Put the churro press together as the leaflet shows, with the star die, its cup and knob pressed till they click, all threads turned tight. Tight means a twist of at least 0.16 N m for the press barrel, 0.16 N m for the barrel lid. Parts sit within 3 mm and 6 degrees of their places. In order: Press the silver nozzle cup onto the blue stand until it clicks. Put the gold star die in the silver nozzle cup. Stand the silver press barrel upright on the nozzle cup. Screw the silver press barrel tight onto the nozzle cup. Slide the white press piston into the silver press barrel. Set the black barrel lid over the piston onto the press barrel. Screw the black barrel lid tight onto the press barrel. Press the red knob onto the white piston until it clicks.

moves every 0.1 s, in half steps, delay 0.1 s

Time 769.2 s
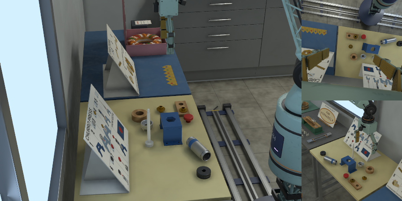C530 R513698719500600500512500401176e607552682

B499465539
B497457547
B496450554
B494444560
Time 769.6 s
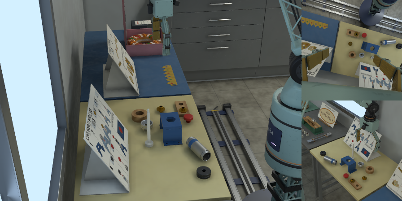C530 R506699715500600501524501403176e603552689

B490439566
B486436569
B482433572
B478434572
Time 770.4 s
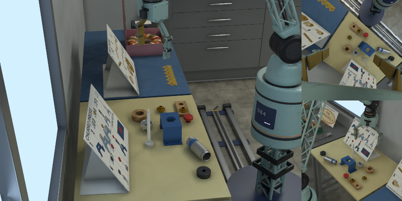C530 R498699703500600501561501421176e597552717

B470455558
B472462551
B476470543
B481477534
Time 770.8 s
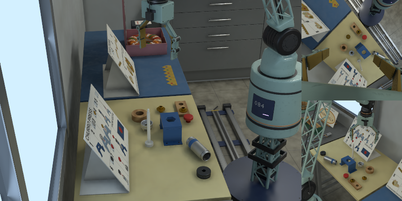C530 R504699698500600501574501433176e599552731

B485484525
B490490515
hold
hold
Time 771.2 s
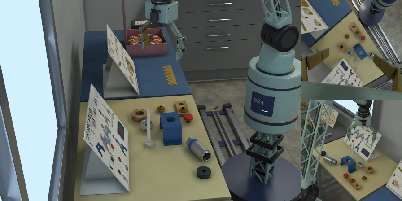C530 R506699697500600500578501437176e600552735

hold
hold
hold
hold
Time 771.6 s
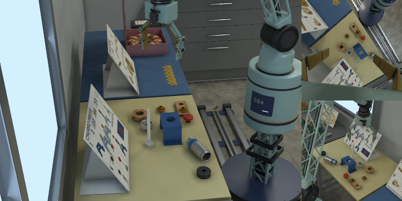C530 R507699697500600500578500437176e599552735

R492492495499496498460
R481486484497488497460
R459496466494478496460
R444516455493466494460
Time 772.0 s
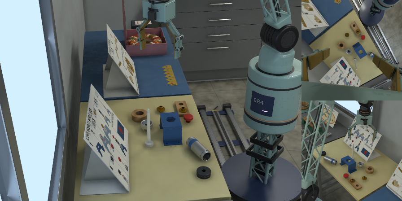C530 R502697693502600498583498444160e595554734

R439554453488456492460
R451584461485448493460
R463598471481444494460
R475602480479444495463
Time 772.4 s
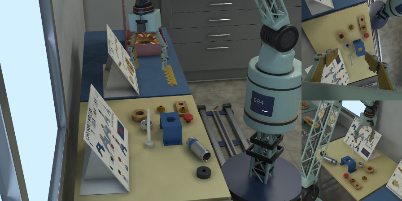C530 R492712684511599491597488479103e575564728

R482602486478444498500
R488600490477444500500
R493598492475446501500
R492600495475448501500
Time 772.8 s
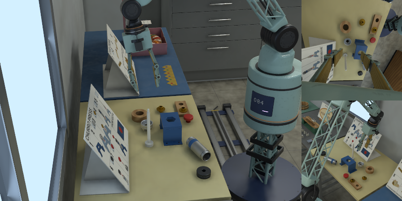C530 R489730682518597484597485518080e562573726

R494606496475450501500
R496604495475452503500
R497600499476456505500
R497592499478464504500
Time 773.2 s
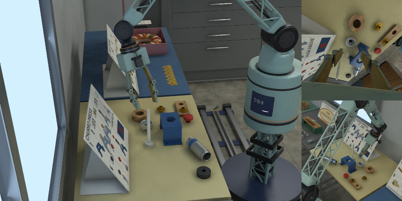C530 R487752681526593475583491555080e546587725

R502578499482472505500
R500560500487480505500
R500540500
R500526500
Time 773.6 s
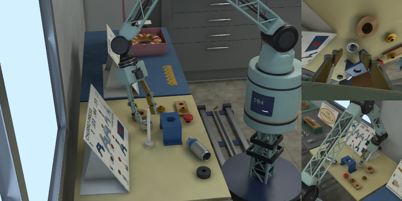C530 R487768681530591470571499571080e534599725

R502514499
hold
R500502500500500500500
hold
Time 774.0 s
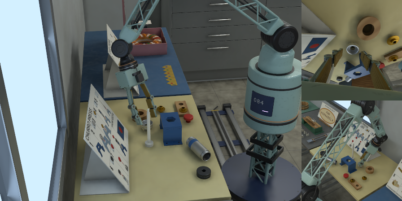C530 R488770681530591470571500570080e533601725

hold
hold
R501518502
R501534504
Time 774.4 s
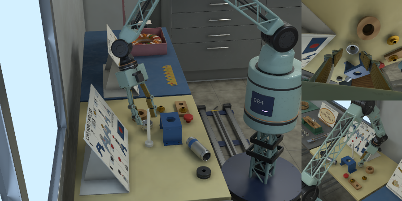C530 R488771681530591470571500570080e533601725

R501536504
R501522502
R500508500
R500502500501500502500
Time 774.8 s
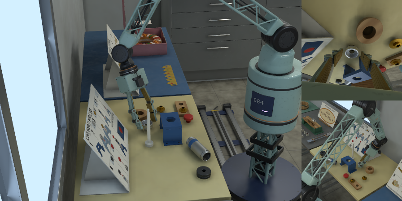C530 R488777681530590470571500570080e530605725

hold
R500500500501500502467
hold
hold
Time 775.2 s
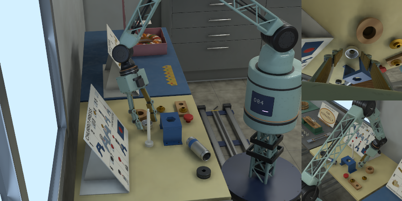C530 R488777681529591470571500570080e530605724

hold
hold
hold
hold
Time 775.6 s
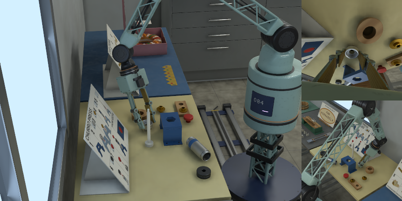C530 R488777681529591470571500570057e530604724

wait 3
R500480500
R500456500
R501432502
R500424500
